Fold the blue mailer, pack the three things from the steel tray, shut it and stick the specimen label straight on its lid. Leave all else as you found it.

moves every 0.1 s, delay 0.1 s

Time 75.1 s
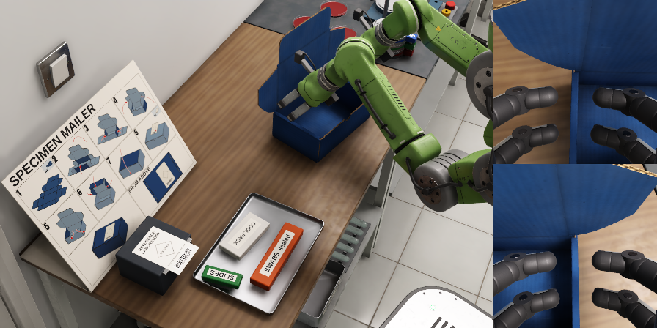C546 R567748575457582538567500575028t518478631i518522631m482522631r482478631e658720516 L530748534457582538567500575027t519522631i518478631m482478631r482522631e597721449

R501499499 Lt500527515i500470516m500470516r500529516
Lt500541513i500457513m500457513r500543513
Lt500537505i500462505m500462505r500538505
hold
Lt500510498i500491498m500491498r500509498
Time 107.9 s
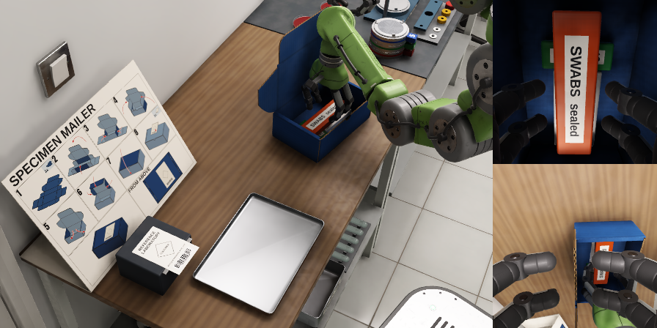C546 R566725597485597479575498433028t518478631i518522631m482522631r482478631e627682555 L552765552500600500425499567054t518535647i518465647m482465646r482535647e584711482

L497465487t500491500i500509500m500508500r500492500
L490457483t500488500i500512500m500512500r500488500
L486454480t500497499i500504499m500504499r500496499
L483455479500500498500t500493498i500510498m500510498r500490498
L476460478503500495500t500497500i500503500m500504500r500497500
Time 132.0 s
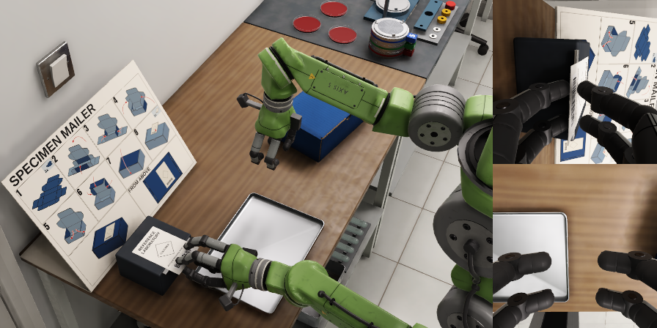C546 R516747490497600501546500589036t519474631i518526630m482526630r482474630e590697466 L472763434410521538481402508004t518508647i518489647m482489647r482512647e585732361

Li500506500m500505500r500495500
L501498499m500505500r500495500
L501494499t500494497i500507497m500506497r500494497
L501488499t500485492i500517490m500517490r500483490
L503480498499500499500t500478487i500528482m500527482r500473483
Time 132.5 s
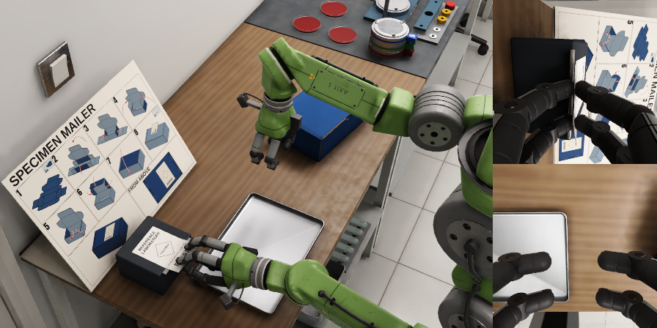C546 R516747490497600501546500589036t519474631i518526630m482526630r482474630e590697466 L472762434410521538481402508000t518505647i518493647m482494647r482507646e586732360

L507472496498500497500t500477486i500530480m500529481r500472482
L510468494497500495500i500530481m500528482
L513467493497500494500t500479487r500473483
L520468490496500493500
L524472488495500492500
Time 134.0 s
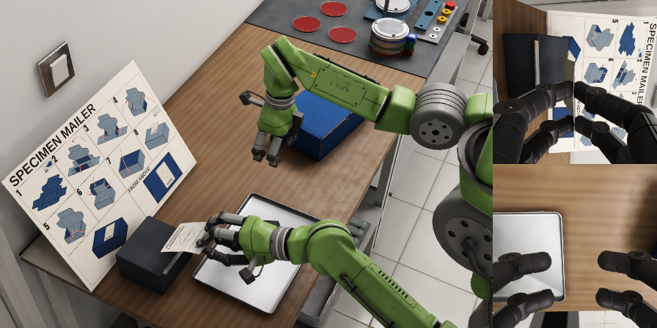C546 R518746493497600502547500588036t519474631i518526630m482526630r482474630e592697468 L484741431415537536466407516000t518504646i518493646m482495645r482505645e593728356

B502457484
B503450482
B503444480
B503440478
B503437477
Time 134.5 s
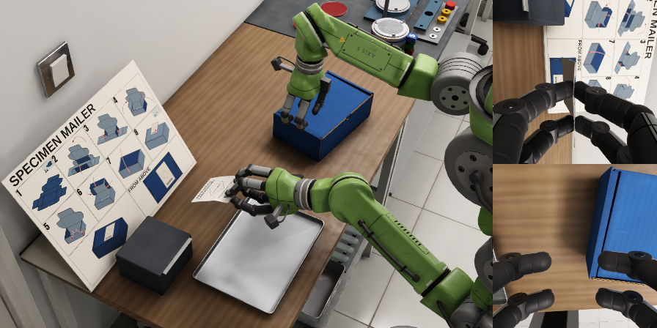C546 R536747524497600501552500585036t519474631i518526630m482526630r482474630e606697491 L498741465417537541468407519000t518504646i518493646m482495645r482505645e601728379

B503437477
B502438477
B502441478
B503445480
B503451482
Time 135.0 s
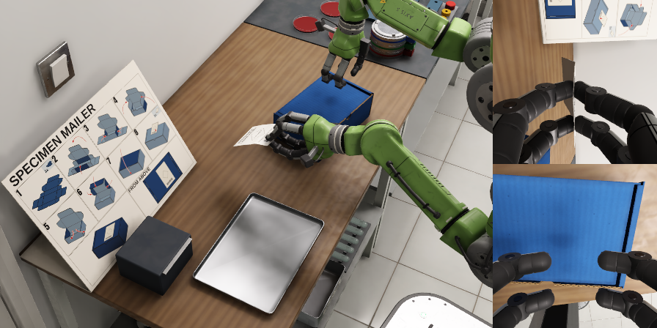C546 R563747561497600501559501580036t519474631i518526630m482526630r482474630e630697521 L520741504421537548469407522000t518504646i518493646m482495645r482505645e615728410

B502458484
B502466487
B502475491
B501485495
hold
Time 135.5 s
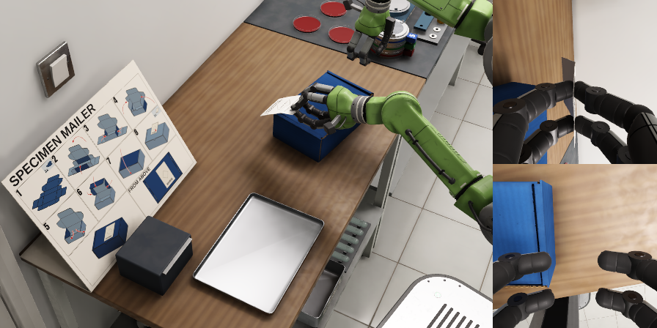C546 R579747581497600501563501577036t519474631i518526630m482526630r482474630e645697540 L534741526423537552471407523000t518504646i518493646m482495645r482505645e624728430

Li500531480m500527483r500474484
hold
hold
L502499501
hold
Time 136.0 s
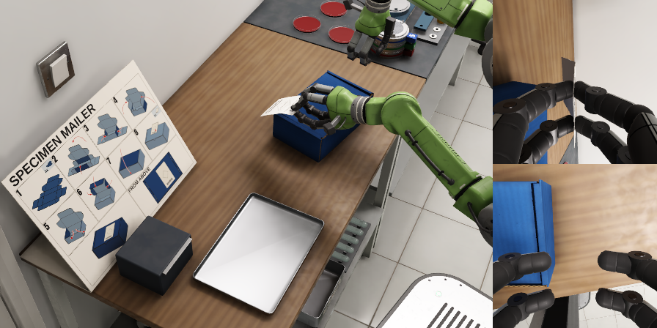C546 R579746580498600502563500577036t519474631i518526630m482526630r482474630e646697541 L533741526423537552470407523000t518504646i518494646m482495645r482505645e625728431

hold
hold
hold
hold
R491503497 L515498511497500496500
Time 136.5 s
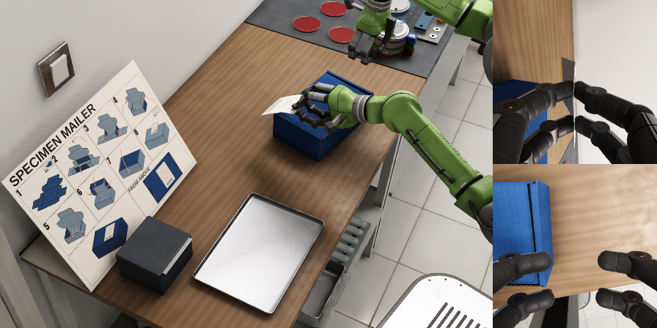C546 R579747580497600502563500577036t519474631i518526630m482526630r482474630e647697541 L534741526423537552470407523000t518504646i518494646m482495645r482505645e625728431

R482508497500501500500 L530496524493500492500
R478510497 L536496529491500490500
R479510497 L536497529491501490500
R479509496500501501500 L531499527494501492500
R479509495 L525501525497500495500
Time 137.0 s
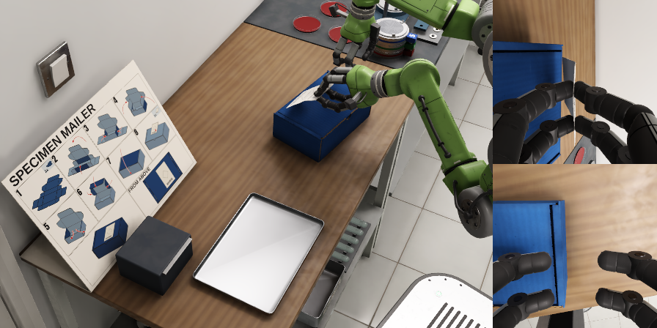C546 R569751579498600501564500577036t519474631i518526630m482526630r482474630e640697543 L549740539430554547458416534000t518504646i518494646m482495645r482505645e617728438

R479509495501501501500 L520503524498500498500
R479508494 L517504522
R482507490 L510508513
R484505484 L504512504
R485503481 L503514498
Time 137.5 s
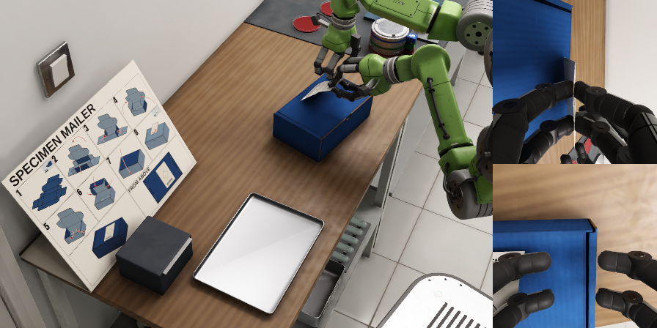C546 R558756575498600502565500576036t519474631i518526630m482526630r482474630e631697543 L557744549431557545455418536000t518504646i518494646m482495645r482505645e613729448

R485502480 L505513495
R485502480 L506513494
R485502481 L506512495
R485502481 L505511496
R486503483 L504510496
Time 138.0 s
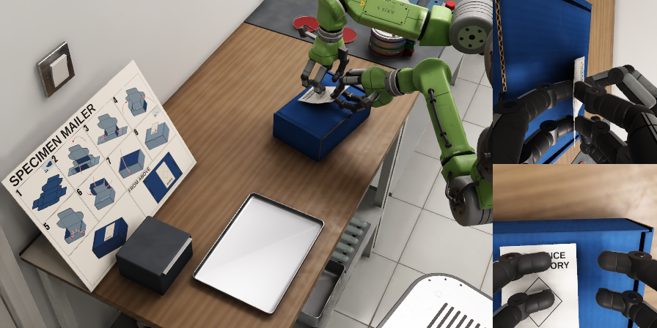C546 R549758565498600502565500576036t519474631i518526630m482526630r482474630e625696540 L559751547432557545455418536000t518504646i518494646m482495645r482505645e614729444

R490505487 L503508497
R495506491 L502506499
R497507493
R497507494
R498507496
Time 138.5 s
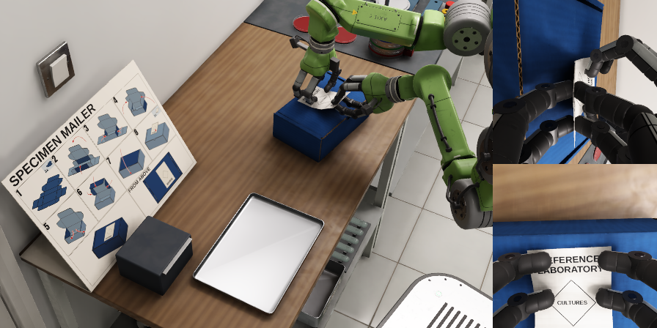C546 R545761559497600502565500576036t519474631i518526630m482526630r482474630e621696538 L559754546432557545455418536000t518504646i518494646m482495645r482505645e614730443

R500507498 L501499499t500484491i500525485m500521488r500480489
R501505499 Lt500494497i500509496m500508497r500493497
Rm500501502 Lt500501500i500499500m500499500r500501500
Rr500500501 Lt500501500i500499500r500501500
Rm500501503 Lt500502500i500498500m500499500r500501500
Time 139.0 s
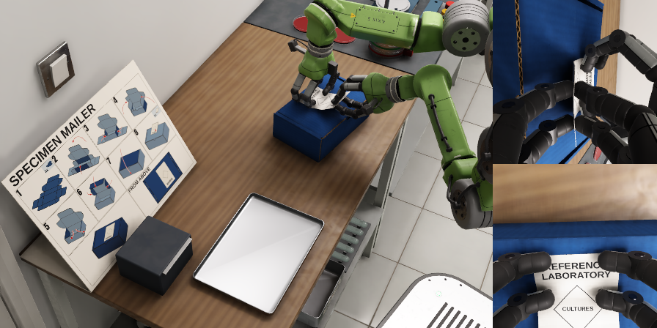C546 R544763558497600502565500576036t519474631i518526630m482526629r482474630e620696537 L560754546432557545455418536000t518505646i518492647m482493646r482507646e614730443

Li500498499m500499499r500502499
Rm500501503 Lt500506500i500495500m500495500r500506500
Rr500500501 Lt500512500i500489499m500487500r500512500
Rm500502503 Lt500513500i500487499m500487500r500512501
Li500489498m500491500r500507501
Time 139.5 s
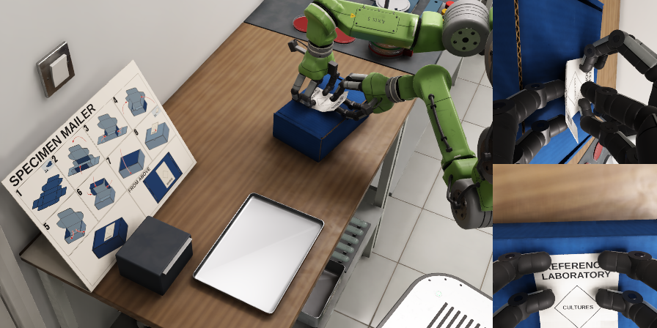C546 R544763558497600502565500576036t519474631i518526630m482525630r482474630e620696537 L560754547432557546455418536017t518515646i518482647m482484646r482516646e614730443

Li500493499m500497501r500503501
Rm500502504r500499501
Rm500502503
Li500499500
Li500500499
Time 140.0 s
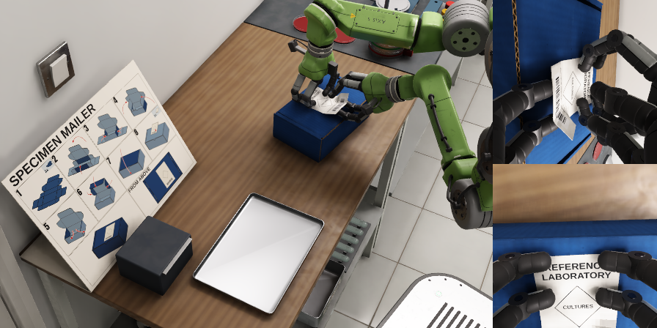C546 R544763558497600502565500576036t519474631i518526630m482525631r482474631e620696537 L559754547432557546456418536031t518521646i518474646m482478647r482521647e614730443

Li500501500
Li500502500
Rm500503502 Li500502500
L502500498i500503500
Rr500499500 L507499494
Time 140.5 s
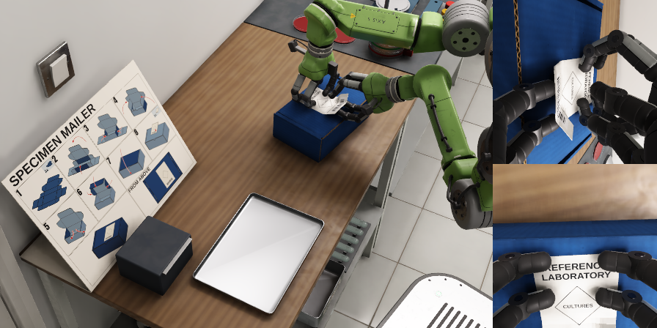C546 R544763558497600502565500576036t519474631i518526630m482525631r482474631e620696537 L560754546432557546455418536029t518521646i518476646m482479647r482521647e614730443

L513499489i500503500
L517500485
L519502483i500503499
Rm500504502 L519506484
L517511485501501500500
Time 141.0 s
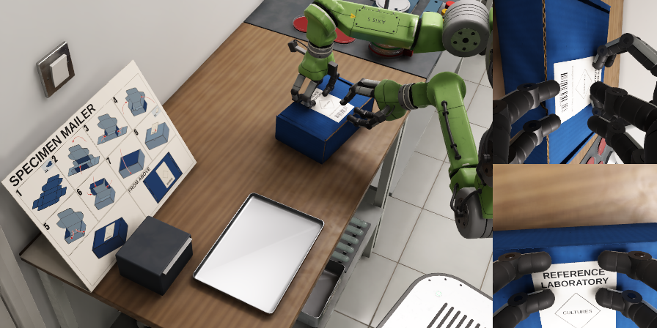C546 R544763558497600502565500576036t519474631i518526630m482526631r482474631e620696537 L567755540432557546455418536026t518521646i518479646m482479647r482521647e614729436

L511519489503503501500
L505525493505505502500
L501527496505506503500
L500526497505506503500
L498521501503504501500
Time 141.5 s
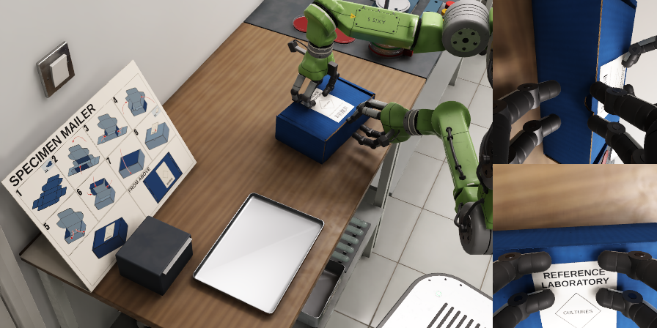C546 R544763558497600502565500576036t519474631i518526630m482526631r482474631e620696537 L570766536433551554461414533026t518521646i518479646m482479647r482523647e613728426

L495521503
R501503502m500502501 L494517504t500493498i500503499m500505498r500490497
L496514502t500487497i500508498m500510497r500482496
hold
Rm500501501 Lr500481496
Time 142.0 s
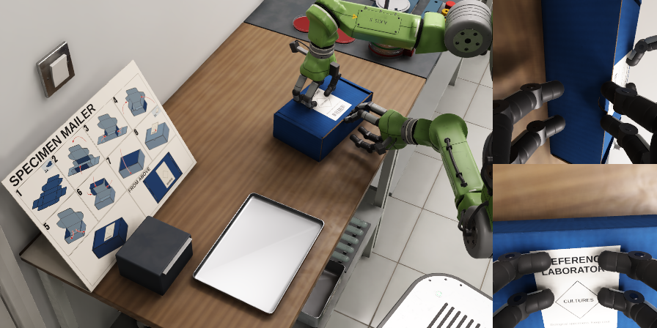C546 R545763558497600503565500576036t519474631i518526630m482527631r482474631e620696537 L570769537433546558465411530031t518531647i518484645m482485645r482534648e614728425

hold
L497510501
Rm500500501 L497506502496499497500
R499503503498499498500r500501500 L498503502
R500503503497498496500 L499501502497499497500
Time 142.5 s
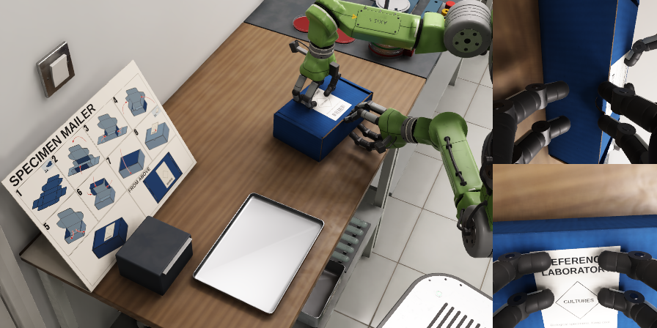C546 R544763558498600502565500576036t519474631i518526630m482527631r482474631e619696538 L570768537433547557464412530024t518527647i518487644m482488644r482530647e614728425

R500503503497499497500m500500501 L499502501497499497500
R502504502498500498500i500500501 L500504501
R507504497
R512504493
R515504490500500500500t500499501
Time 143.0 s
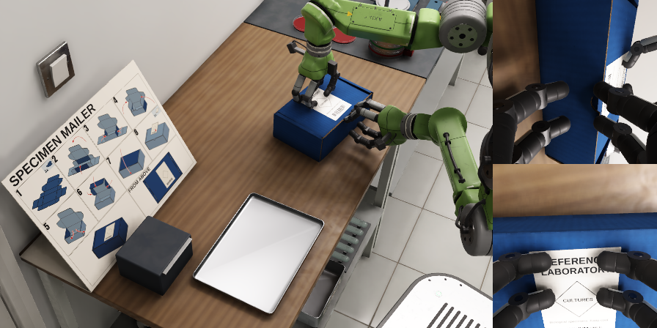C546 R545763557501600499564500577035t519475630i518525630m482526631r482474631e618694539 L569767537433548556463412531021t518524647i518487644m482488644r482527647e614728426

R515504490i500501502
R515504489500500500500m500501500
R514504490m500500499
R514504490500500500500i500502502
R514503490
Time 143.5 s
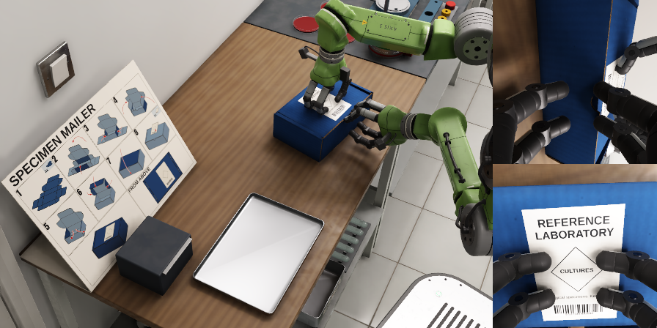C546 R552764552500600500564500577035t519474630i518525630m482526631r482474631e626699535 L569767537433548556462413531021t518524647i518487644m482488644r482527647e614728426

R515503490500500500500
R514502491t500502500i500498501m500498500r500503500
R509500494t500505500i500495500m500495500r500505500
R503497498r500505500
R496495504t500504500i500495500m500496500r500505500
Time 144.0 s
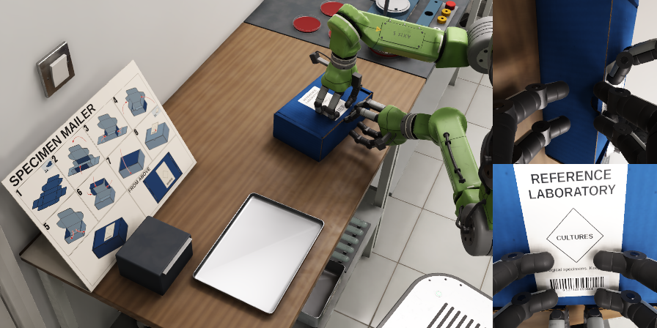C546 R558764547499600501564500577029t519477631i518522631m482523630r482478631e633703532 L569767537433548556462413531021t518524647i518487644m482488644r482527647e614728426

R491495510i500495500m500496500r500505500
R488496512t500502500i500495500m500496500r500505500
R488497511t500503500i500495500m500496500r500505500
R489497511t500504500i500495500m500496500r500505500
R489498511499500499500t500504500i500495500m500496500r500505500
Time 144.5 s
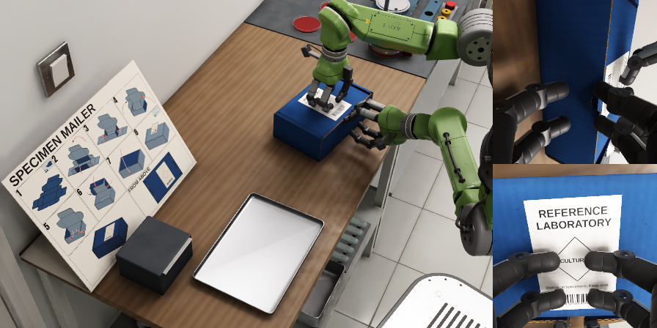C546 R551761552500600500564500577016t519482631i518514630m482517630r482486631e627699535 L569767537433548556462413531021t518524647i518487644m482488644r482527647e614728426

R488499511t500504500i500496500m500496501r500504500
R488500511t500504500m500496501
R489503511499500499500t500504500m500495500
R491505510t500500499m500499499r500501499
R495506506t500502498i500495497m500495497r500506497
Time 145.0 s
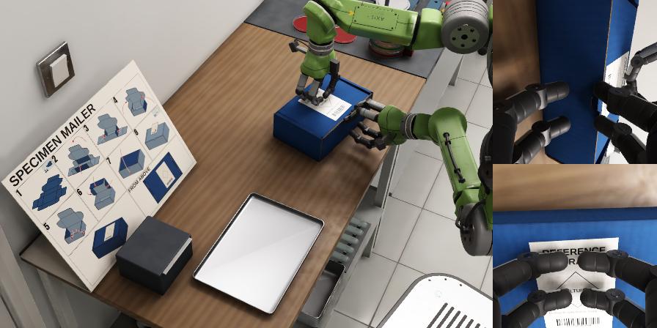C546 R545762557502600499564500577006t519488631i518510630m482511631r482490631e619694538 L569767537433548556462413531021t518524647i518487644m482488644r482527647e614728426

R500507501t500502500i500499500m500499500r500501500
R506504497t500502499i500498499m500498499r500502499
R511503493t500503499i500496498m500495498r500504498
R514503490500500501500t500504498i500494497m500493496r500506496
R514502489t500502500i500496499m500495498r500504498
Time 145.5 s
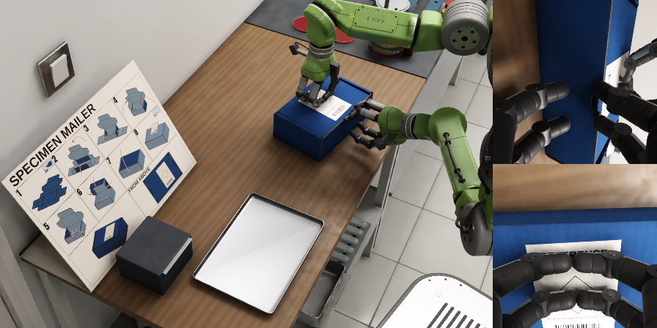C546 R548764556501600499564500577000t519492628i518505628m482507628r482494628e622697537 L569767537433548556462413531021t518524646i518487644m482488644r482527647e614728426

R514501489501500500500t500501501i500499500m500498499r500501499
R513501490501500500500t500500502i500501501m500499501r500500501
R513501490i500502501m500500501r500499501
R514502490500500500500t500499501i500502501m500501501r500499501
R514502490
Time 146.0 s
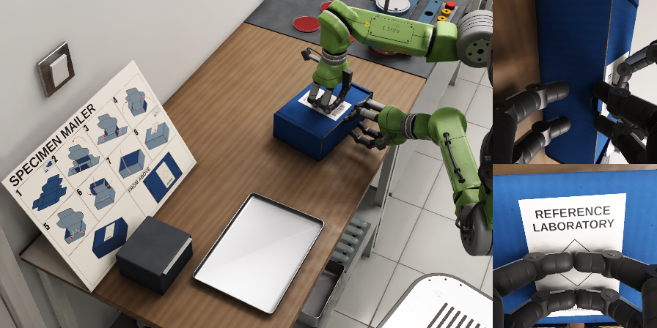C546 R553764551500600500564500577000t519492629i518507629m482507630r482493629e628701534 L569767537433548556462413531021t518524646i518487644m482488644r482527647e614728426

R513500490500500500500t500499501i500502501m500501500r500499500 L501505500
R509493493t500493504i500508505m500508504r500492504 L503502498
R507484499500500500500t500481510i500521510m500521510r500479510 L505498496
R515474512501500501500t500473510i500529510m500529510r500471510 L506495495
R527469523t500477507i500524507m500524507r500476507 L505492493m500499500r500491498
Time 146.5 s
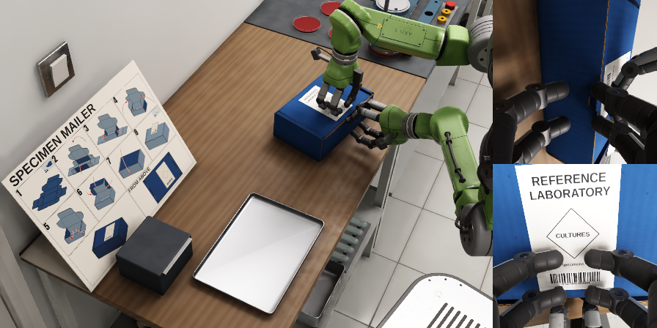C546 R560758550499600501564500577037t519473639i518526639m482526639r482474639e636702532 L571766536434550556461413532015t518518645i518487644m482488644r482518645e613728425

R533466528501500501500 L499483484t500503500i500495501m500494501r500502500
R534465529 L491476473t500512501i500485502m500484502r500513502
R534467530m500502500 L486473468t500517501i500479502m500478502r500519502
R533469532 L483473468t500514501i500483501m500482501
R533470534 L481473470
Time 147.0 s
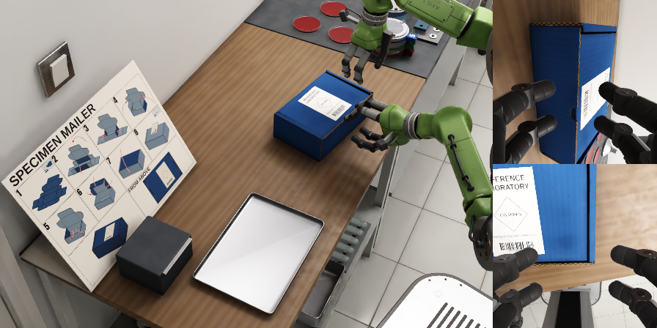C546 R575742564497600502564501577063t519460641i518539642m482540642r482460641e646698535 L567756525434551556461414532045t518532646i518471646m482471646r482530646e616724415

R531472532e511489508 L480473472r500504500
R520483520e506494505 L480473473i500498500e518490493
R508494508 L481474474e538491498
L488484483
L495493493501500501500
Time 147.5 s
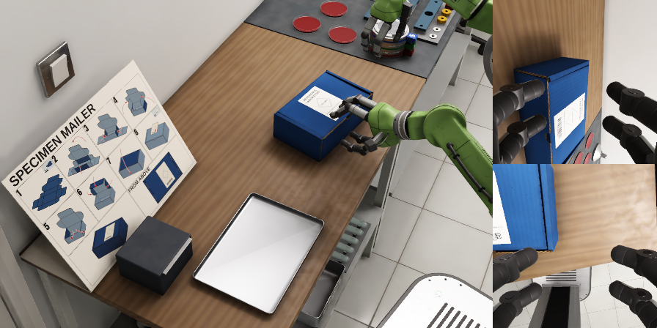C546 R585733575497600502564500577063t519460641i518539642m482540641r482460641e651693538 L556742510434550555461414532056t518536646i518464646m482464646r482536646e633717408

hold
hold
hold
hold
L502500501
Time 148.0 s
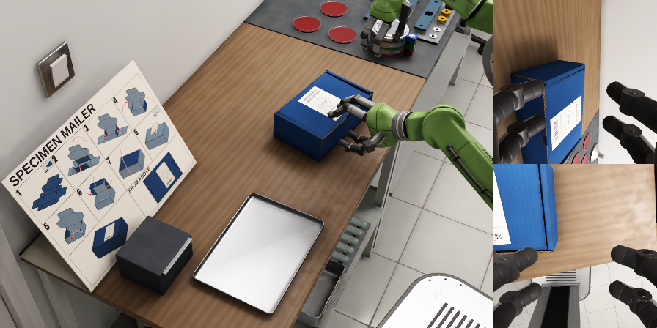C546 R585733575498600502564500577063t519460641i518539642m482540641r482460641e651693538 L556741509433550556462413532056t518536646i518464646m482464646r482536646e636716408

L501501501
L501501500
hold
hold
hold
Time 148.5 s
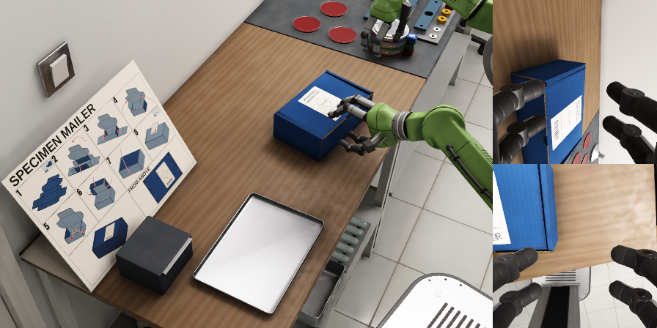C546 R585733575498600502564500577063t519460641i518539642m482540641r482460641e651693538 L556742510433550556462413532056t518536646i518464646m482464646r482536646e636716408

hold
hold
hold
hold
hold
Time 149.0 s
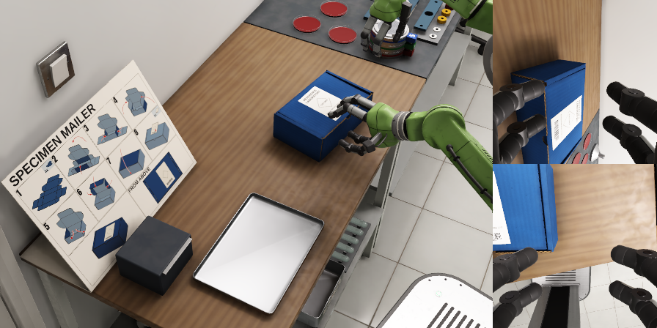C546 R585733575498600502564500577063t519460641i518539642m482540641r482460641e651693538 L556742510433550556462413532056t518536646i518464646m482464646r482536646e636716408

hold
hold
hold
hold
hold
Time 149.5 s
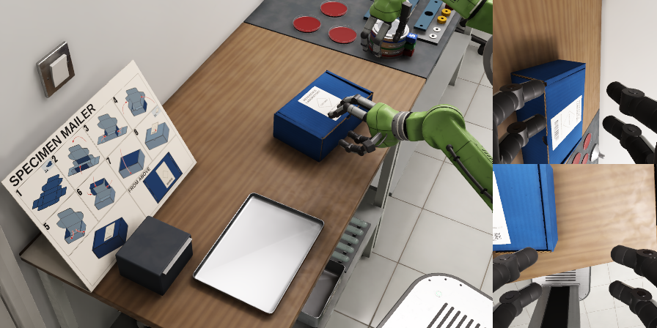C546 R585733575498600502564500577063t519460641i518539642m482540641r482460641e651693538 L556742510433550556462413532056t518536646i518464646m482464646r482536646e636716408

done
